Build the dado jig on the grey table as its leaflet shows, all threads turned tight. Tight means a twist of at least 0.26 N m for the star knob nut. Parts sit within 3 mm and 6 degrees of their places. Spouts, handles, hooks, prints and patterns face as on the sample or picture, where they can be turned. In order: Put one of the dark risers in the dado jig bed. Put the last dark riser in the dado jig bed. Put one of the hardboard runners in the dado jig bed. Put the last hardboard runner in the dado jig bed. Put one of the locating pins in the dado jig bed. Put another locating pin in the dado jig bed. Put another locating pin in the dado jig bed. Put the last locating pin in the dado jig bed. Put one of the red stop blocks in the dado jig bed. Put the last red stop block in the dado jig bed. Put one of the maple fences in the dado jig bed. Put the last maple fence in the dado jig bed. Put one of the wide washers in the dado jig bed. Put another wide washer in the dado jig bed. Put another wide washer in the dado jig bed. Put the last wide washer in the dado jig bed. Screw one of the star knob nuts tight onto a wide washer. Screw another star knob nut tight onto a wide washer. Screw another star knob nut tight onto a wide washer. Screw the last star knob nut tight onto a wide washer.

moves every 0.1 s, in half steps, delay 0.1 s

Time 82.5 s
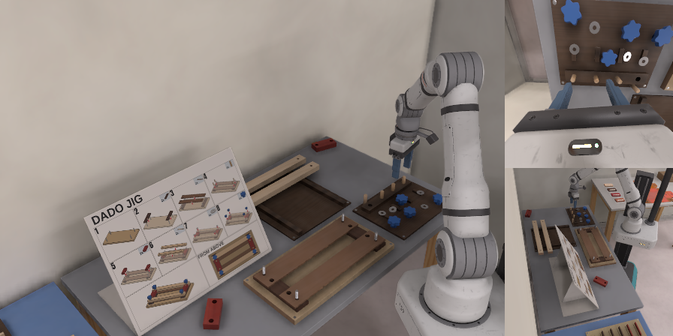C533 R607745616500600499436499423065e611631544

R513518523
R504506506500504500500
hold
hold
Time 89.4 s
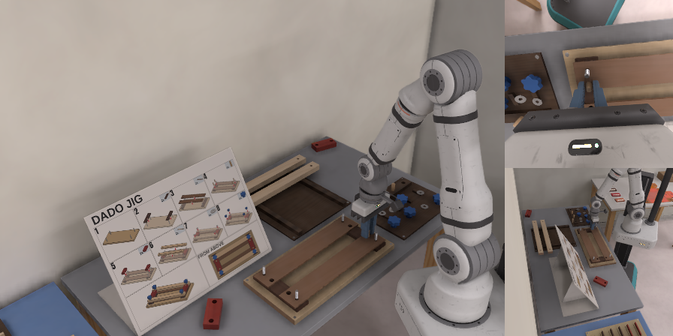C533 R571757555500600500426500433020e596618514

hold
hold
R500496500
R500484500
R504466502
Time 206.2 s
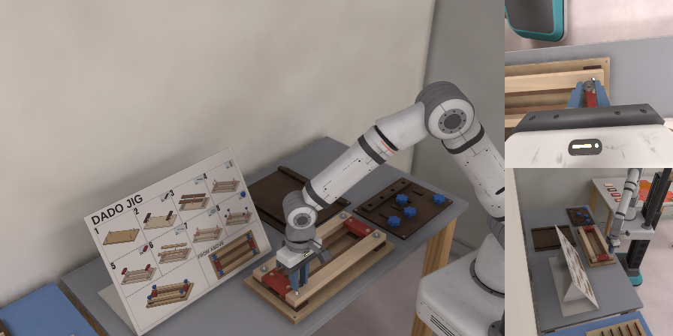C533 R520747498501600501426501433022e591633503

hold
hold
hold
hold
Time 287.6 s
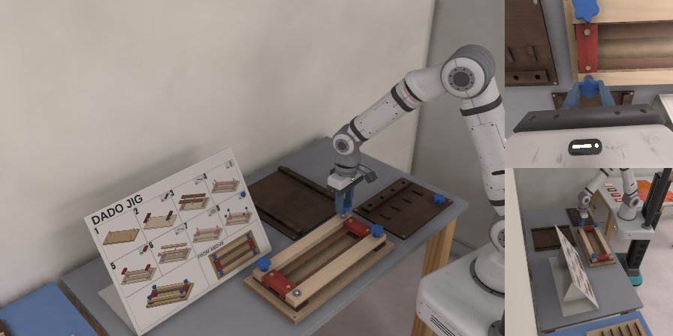C533 R556746572501600500430501429033e612624534

R502512500
R500512500
hold
hold
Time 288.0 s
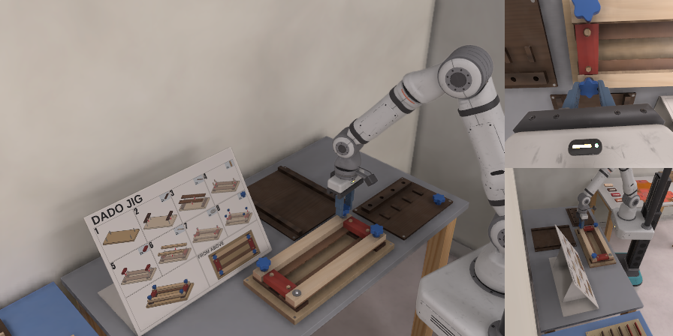C533 R557749572501600500430501429033e611625535

hold
R500500498500536500500
R500500500500576500500
R500500500500600500500
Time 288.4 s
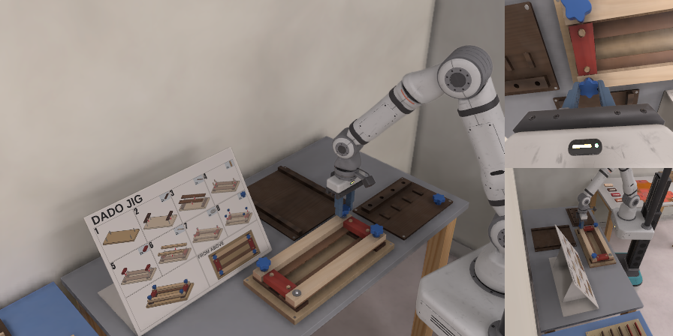C533 R556749571501600500418501442033e611625535

R500500500500608500500
R500500498500612500500
R500500498500614500500
R500498498500614500500
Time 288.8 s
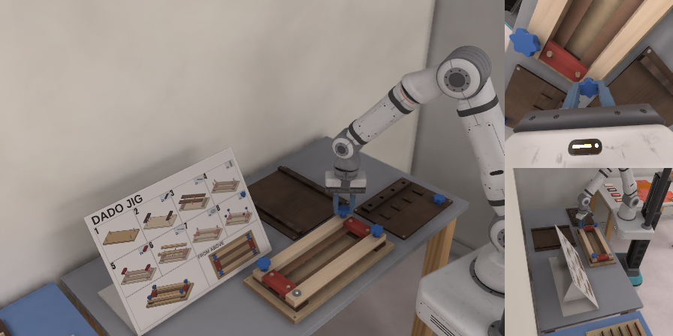C533 R556749571501600500402500517033e611625535

R500498498500614500500
R500498498500616500500
R500498498500616500500
R500498498500614500500
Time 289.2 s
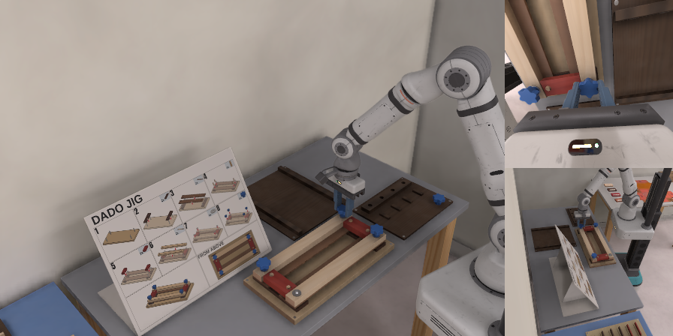C533 R556749572500600500447500585033e610625535

R500498498500612500500
R500498498500606500500
R500498498500592500500
R500498498500556500500
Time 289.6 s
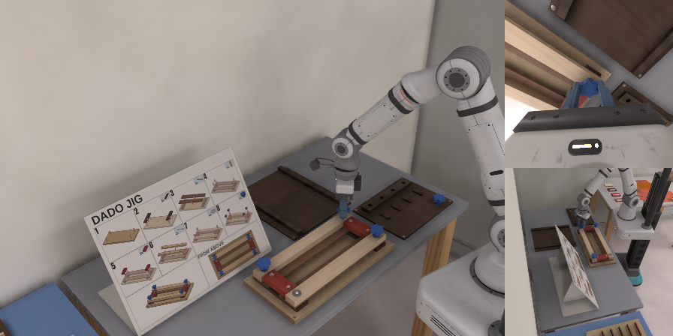C533 R556749572500600500523500597033e610625535

hold
R500498498500504500500
hold
hold
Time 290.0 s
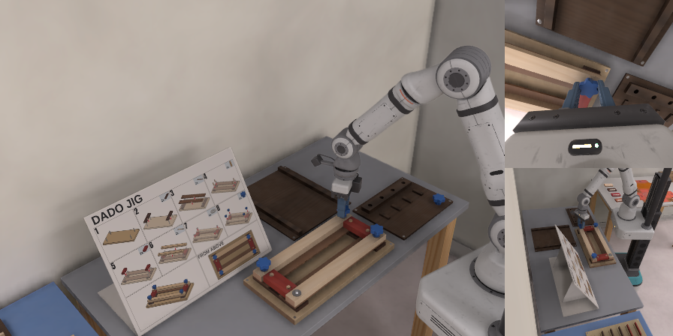C533 R556749572500600500539500592033e610625535

R502498498500498500511
R502498498500490500500
R502498496500462500500
R502498498500430500500
R500500500500404500500
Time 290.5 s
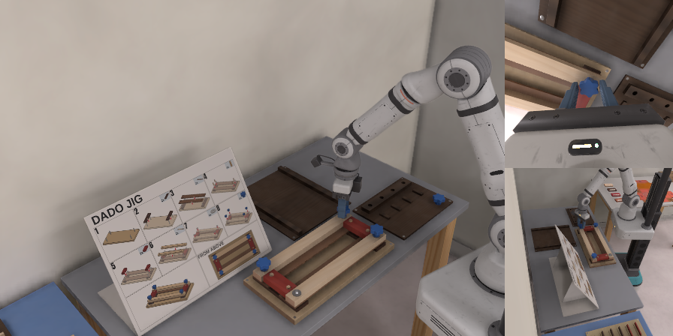C533 R556749572500600500529500596044e611625535

R500500500500392500500
R500500500500386500500
R500500500500386500500
R500500500500386500500
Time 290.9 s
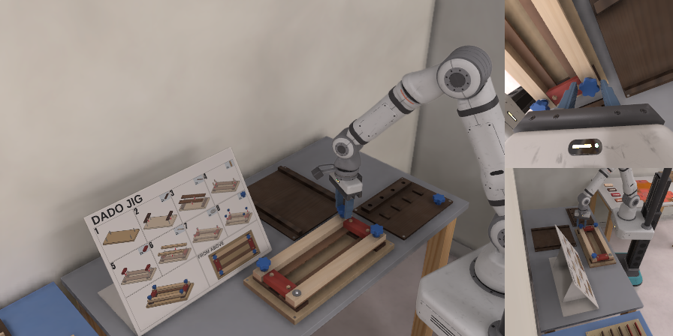C533 R556749571500600500465500594044e611625535

R500500500500386500500
R502498500500386500500
R500500500500386500500
R500500500500386500500
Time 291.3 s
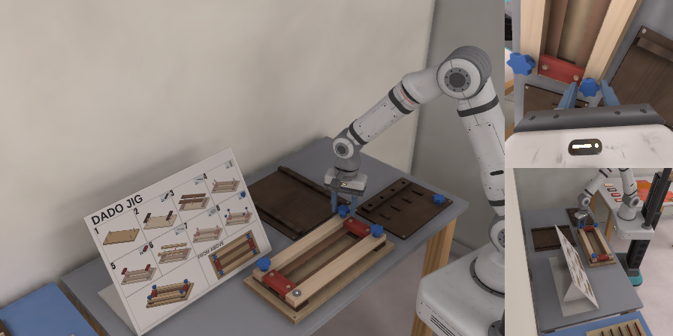C533 R556749572500600500404500527044e611625535

R500500500500386500500
R500498500500386500500
R500500500500386500500
R500500500500386500500
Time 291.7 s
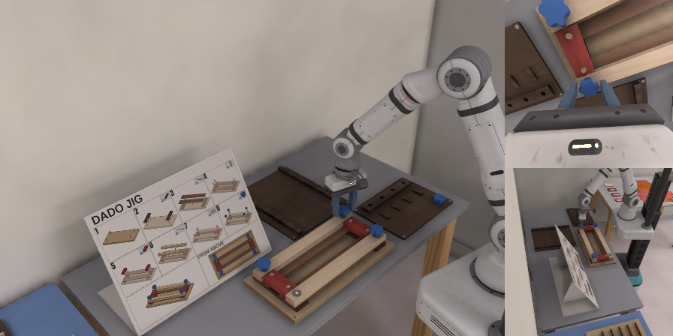C533 R556749572500600500410500456044e611625535

R500500500500386500500
R500500500500386500500
R500500500500386500500
R500500500502386500500
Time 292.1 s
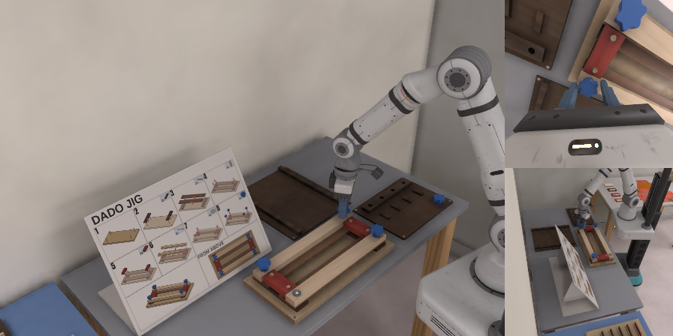C533 R556749572500600500472500404044e611625535

R500498500502386500500
R500498500500386500500
R500500500500386498500
R500500500500386500500
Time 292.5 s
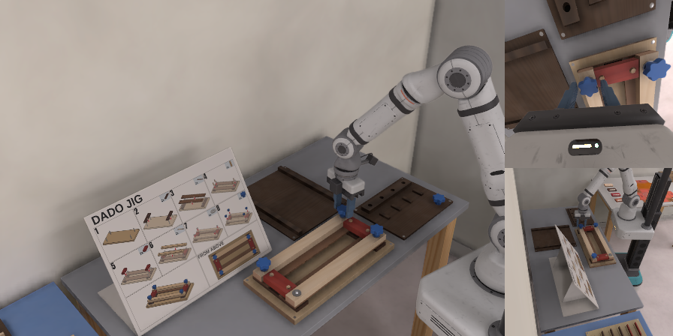C533 R556749572500600500561500421044e611625535

R500500500500388500500
R502500500500398500500
R500500500500412500500
R500498500500448500500
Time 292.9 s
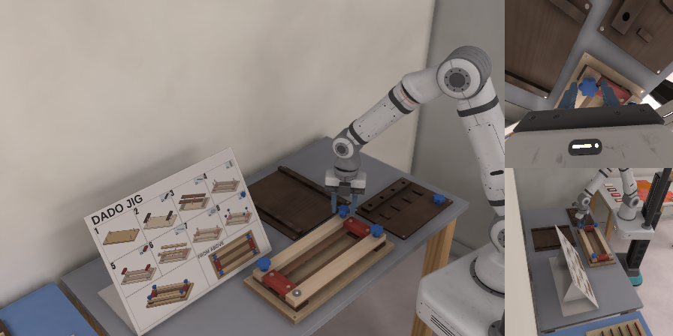C533 R556749572500600500599500489044e611625535

R500498500500480500500
hold
hold
R500500500500504500487
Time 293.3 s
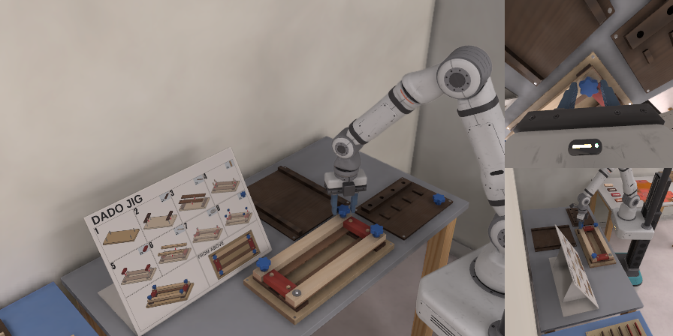C533 R556749572500600500599500513044e611625535

R500500500500510500500
R500500500500538500500
R500500500500570500500
R500500500500596500500
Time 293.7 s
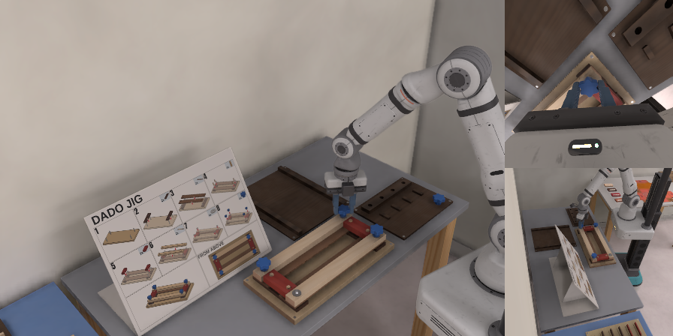C533 R556749572501600500600499501034e611625535

R500500500500608500500
R500500500500614500500
R500500500500614500500
R500500500500614500500
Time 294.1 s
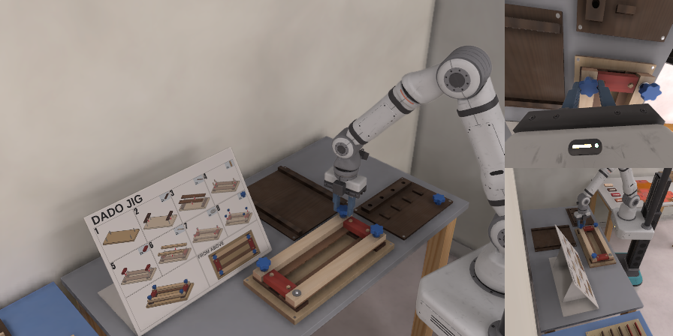C533 R556749572500600500574500432034e611625535

R500500500500614500500
R502500500500614500500
R502500500500614500500
R502500500500614500500
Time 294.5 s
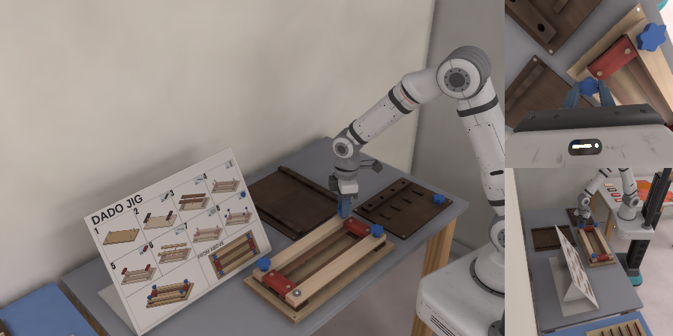C533 R556749572500600500500500400034e611625535

R502500500500614500500
R502500500500614500500
R502500498500616500500
R502500498500616500500
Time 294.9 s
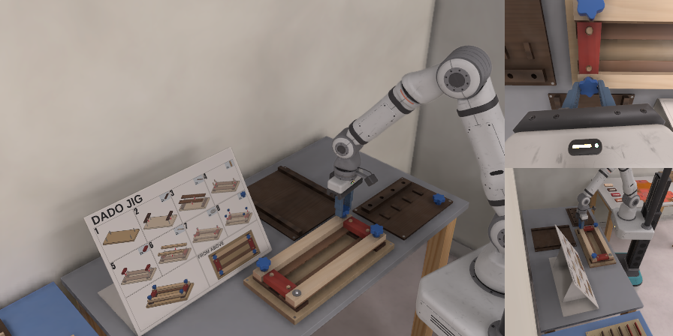C533 R556749572500600500426500433034e611625535

R502500498500614500500
R500500498500614500500
R500500498500614500500
R500500498500614500500
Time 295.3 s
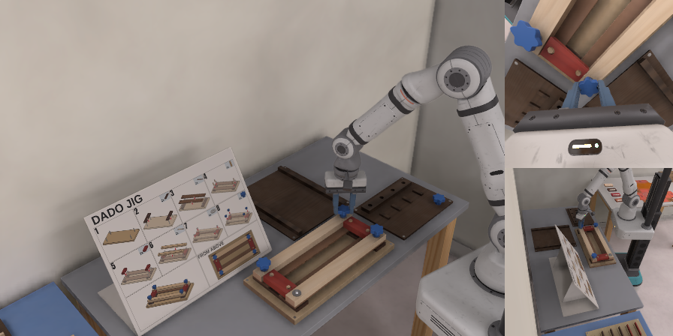C533 R556749572500600500400500500034e611625535

R500500498500614500500
R500500498500614500500
R500500498500614500500
R500500498500614500500
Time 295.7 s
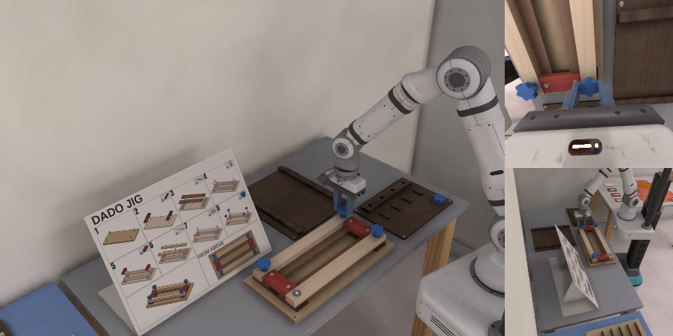C533 R556749572501600500433500574034e610625535

R500500498500612500500
R500500498500604500500
R500500498500588500500
R500500498500554500500
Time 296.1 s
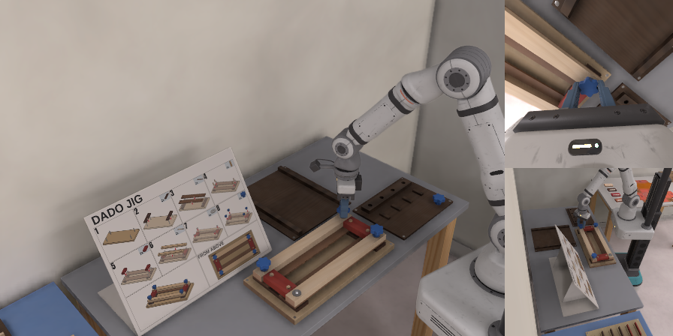C533 R556749572501600500517500599034e610625535

hold
hold
R500500500500500500500
hold
R500500500500498500510
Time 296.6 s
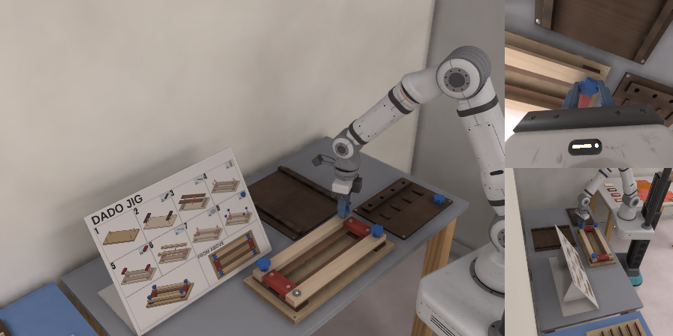C533 R556749572501600500541500591034e610625535

hold
R500500500500490500500
R500500500500460500500
R500500500500428500500
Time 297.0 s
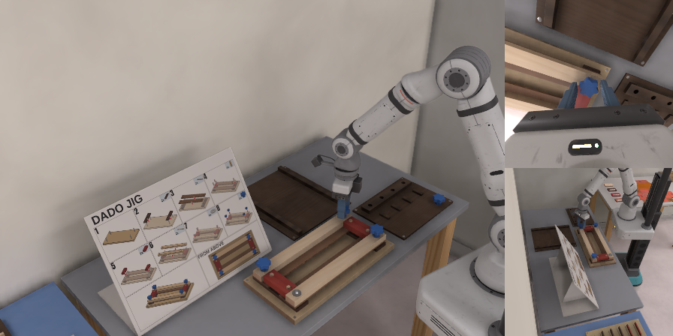C533 R556749572501600500534500594044e610625535

R500500500500404500500
R500500498500392500500
R500500498500388500500
R500498500500386500500
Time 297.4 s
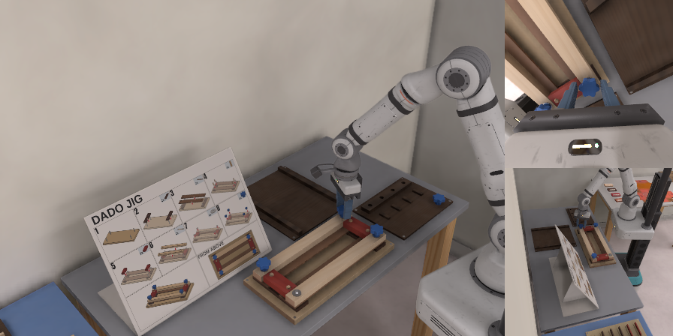C533 R556750571501600500465500594044e610625535

R500498502500386500500
R500500502500386500500
R500500500500386500500
R500500500500386500500
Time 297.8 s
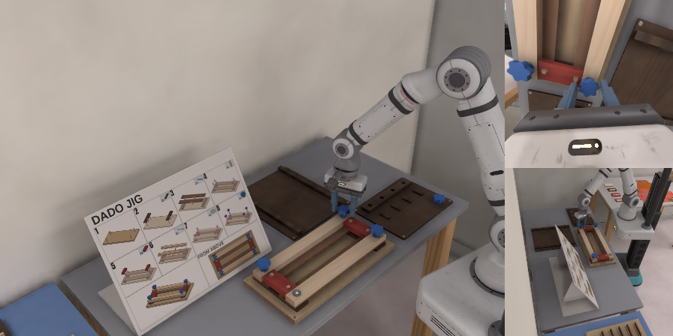C533 R556750572500600500407500537044e610625535

R500500500500386500500
R500500500500386500500
R500500500500386498500
R500500500500386498500
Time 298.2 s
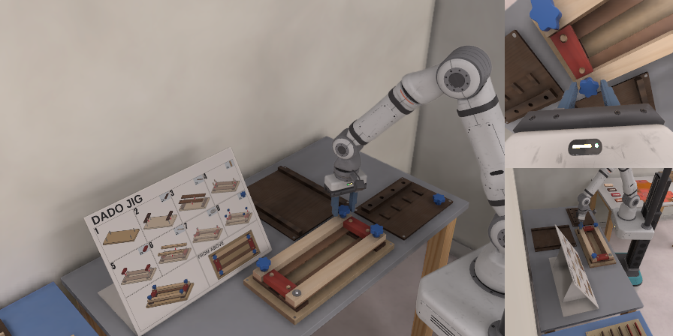C533 R556750572500600500410500456044e611625535

R500500500500386500500
R502498500500386500500
R502498500500386500500
R500500500500386500500
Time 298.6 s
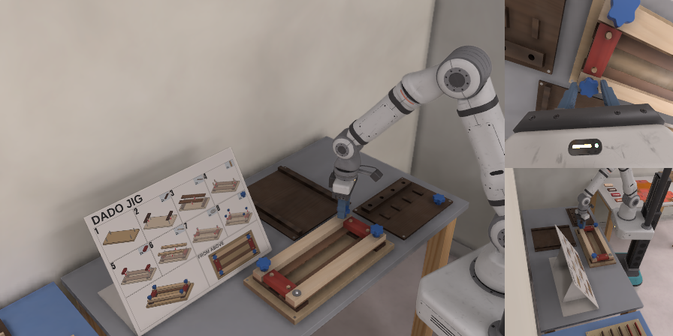C533 R556749572500600500472500404044e611625535

R498500500500386500500
R500500500500386500500
R500500500500386498500
R500500500500386498500
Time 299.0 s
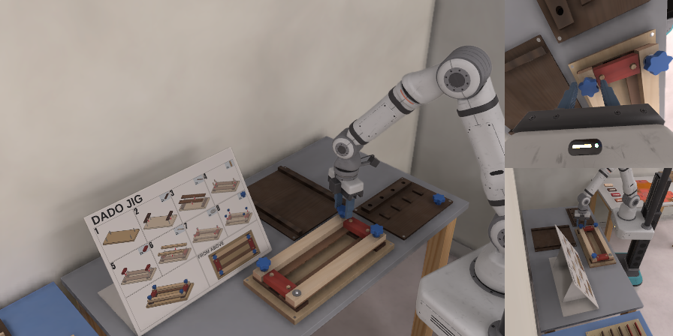C533 R556750572500600500553500415044e611625535

R500500498500386500500
R500500498500386500500
R500498500500396500500
R500500500500410500500
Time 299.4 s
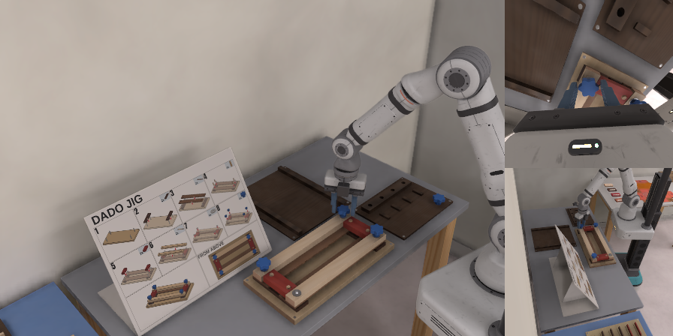C533 R556750572501600500598499481044e610625535

R500500500500446500500
R500500500500480500500
hold
hold
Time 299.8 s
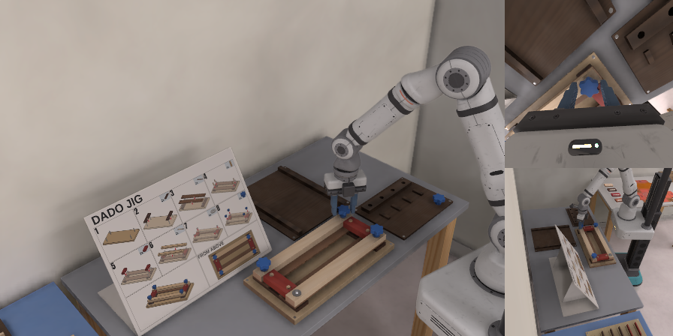C533 R556750572501600500599499514044e610625535

R502498500500502500487
R502498500500510500500
R500500500500538500500
R500500500500572500500
R500500500500596500500
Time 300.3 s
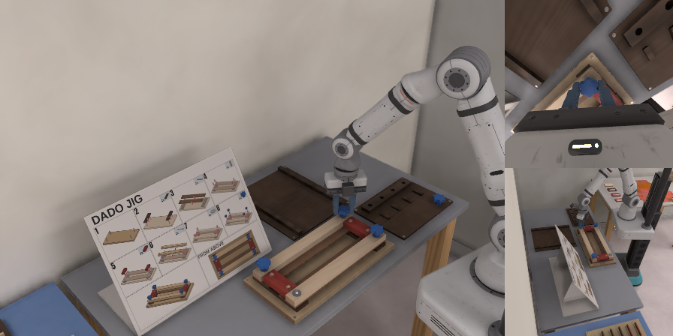C533 R556749572501600500600499502034e610625535

R500500500500608500500
R500500500500614500500
R500500500500614500500
R500500500500614500500
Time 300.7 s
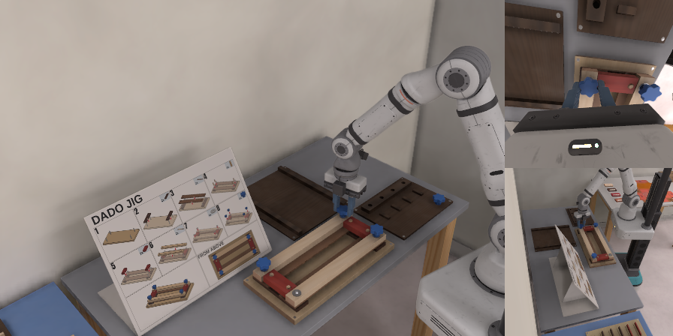C533 R556749572501600500574499433034e610625535

R500500500502614500500
R500500500502614500500
R502500500500614500500
R502500500500614500500
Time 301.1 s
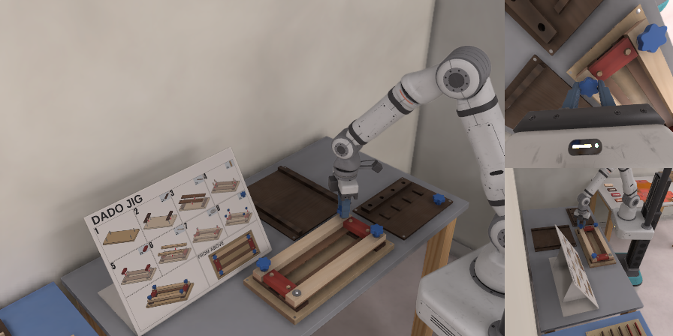C533 R556749572501600500501500400034e610625535

R502500500500614500500
R502500500500614500500
R502500500502616500500
R502500500502616500500
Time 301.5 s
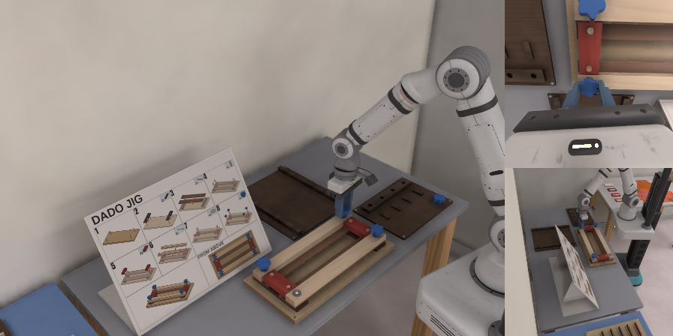C533 R556750572501600500434500425034e610625535

R502500500500614500500
R502500500500614500500
R502500500500614500500
R500498500500614500500
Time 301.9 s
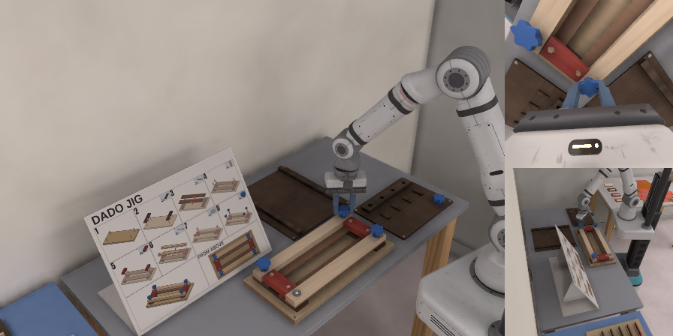C533 R556750572501600500400501499034e610625535

R500498500500614500500
R500498500500614500500
R500498500500614500500
R500498500500614500500
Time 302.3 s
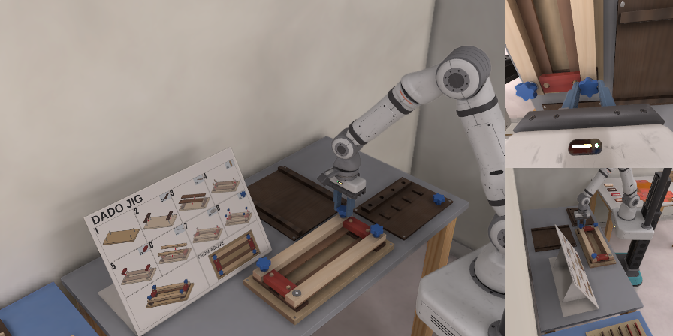C533 R556750572501600500432500573034e610626535

R500498500500612500500
R500498500502604500500
R500498500502590500500
R500498500500554500500
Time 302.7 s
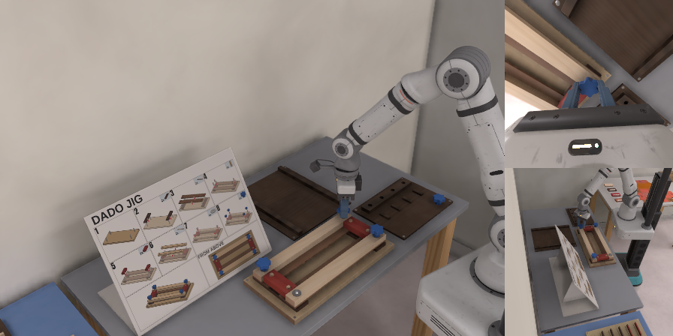C533 R556750572501600500516500599034e610625535

R500498500500520500500
hold
hold
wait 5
R500496500500498500510
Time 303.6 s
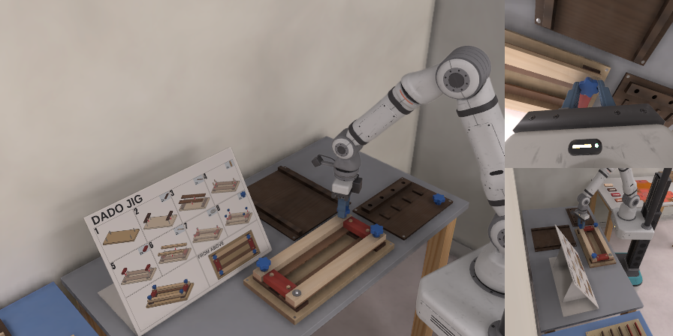C533 R556750572501600500539500592034e610625535

R500496500500492500500
R500496500500462500500
R502500498500430500500
R500502498500406500500
